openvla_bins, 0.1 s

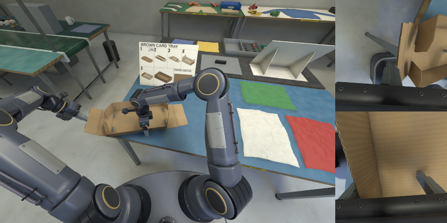R -125 85 709, 1 64 77, -16 -76 63, 109. L -454 45 677, 46 49 74, 87 -40 -28, 0. Base. Camera 625, 0 -62 -78

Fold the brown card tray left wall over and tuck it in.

128 128 128 128 128 128 255 134 124 124 128 128 128 1 128 128 128
